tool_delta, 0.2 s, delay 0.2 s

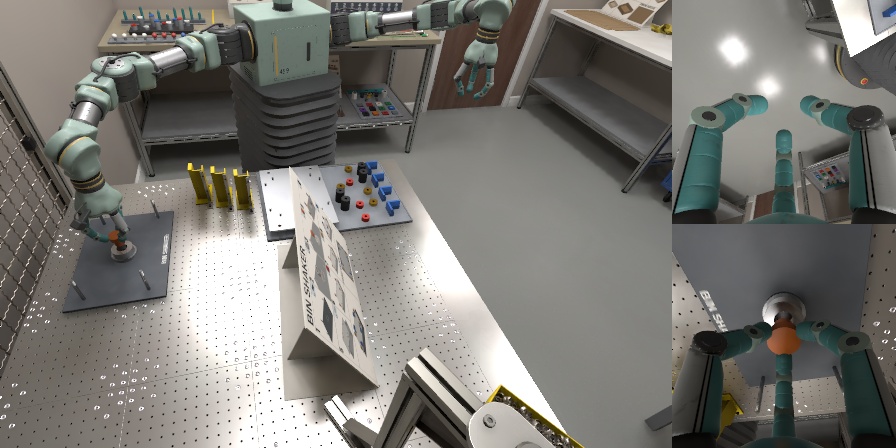R -504 680 646, 1 100 0, -88 1 47, 28, tips 0 -22 146, 19 11 147, -19 11 146. L 441 471 1115, 0 100 0, -98 0 -22, 37, tips 0 27 146, 23 -13 147, -23 -13 146. Base. Camera 767, 4 69 72, 100 -6 0

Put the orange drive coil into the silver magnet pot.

R500499510498503500486t500513494i484491491m517491492 L500500500500500500501i499501500m500500500 B500500500
